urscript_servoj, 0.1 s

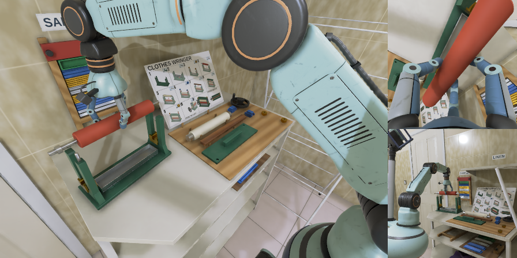R joints -22 37 54 -3 81 15, 570 230 220, 0 0 -100, 99 14 0, 57, tips 0 -29 147, 32 24 151, -31 24 150. Torso joints 266. Base. Camera 102 371 524, 57 -56 -60, -68 -73 3
servoj([-0.3918, 0.6514, 0.9382, -0.0605, 1.4152, 0.2583])
rq_move(153)
set_thumb([0.000, -0.029, 0.147])
set_index([0.032, 0.024, 0.151])
set_middle([-0.031, 0.024, 0.150])
set_torso([0.266])
set_base([0.000, 0.000, 0.0000])

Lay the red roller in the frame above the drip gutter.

servoj([-0.3925, 0.6619, 0.9400, -0.0524, 1.4011, 0.2322])
rq_move(181)
set_thumb([0.000, -0.009, 0.139])
set_index([0.026, 0.013, 0.149])
set_middle([-0.023, 0.012, 0.147])
set_base([0.000, 0.000, -0.0001])
